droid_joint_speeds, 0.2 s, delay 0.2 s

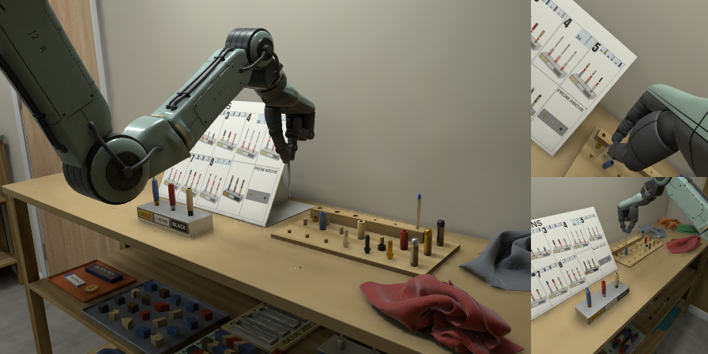R joints -20 18 106 4 -84 -5, 632 240 182, 5 2 -100, 89 45 6, 0, tips 19 46 148, 22 66 150, 8 54 77, -13 51 68. Torso joints 766. Camera 134 -702 414, 41 88 -26, 90 -43 -4

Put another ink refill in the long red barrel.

[-0.50, -0.12, 0.29, -0.32, -0.19, 0.39, 1.00, 0.000, 0.000, 0.000, 0.000, 0.000, 0.000, 0.000, 0.000, 0.000, 0.000, 0.000, 0.000, 0.000]
